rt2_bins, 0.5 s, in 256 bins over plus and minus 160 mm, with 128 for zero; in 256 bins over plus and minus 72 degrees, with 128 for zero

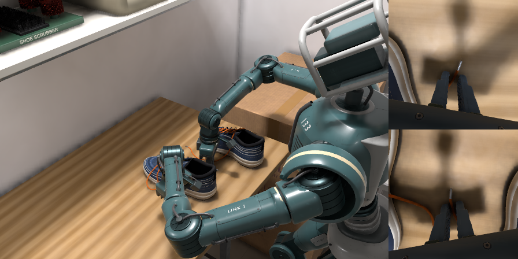R 449 -83 12, 0 -1 -100, -16 99 -1, 12. L 471 144 12, 0 1 -100, 36 93 1, 16. Base. Camera 24 884 919, 37 -73 -57, -90 -43 -3

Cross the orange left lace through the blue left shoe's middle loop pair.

0 128 128 127 128 129 128 255 128 128 129 128 128 128 255 128 128 128
